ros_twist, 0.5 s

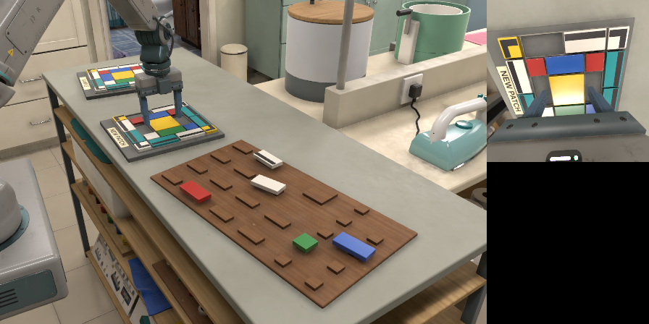R 506 357 40, 1 -3 -100, 100 4 1, 78. Base. Camera 158 -732 561, 41 76 -51, 88 -48 0

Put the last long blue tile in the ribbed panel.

twist: {linear: {x: 0.034, y: -0.174, z: 0.046}, angular: {x: 0.00, y: 0.02, z: 0.08}}
gripper: {position: 0.043}
cmd_vel: {linear: {x: 0.000, y: 0.000}, angular: {z: 0.000}}
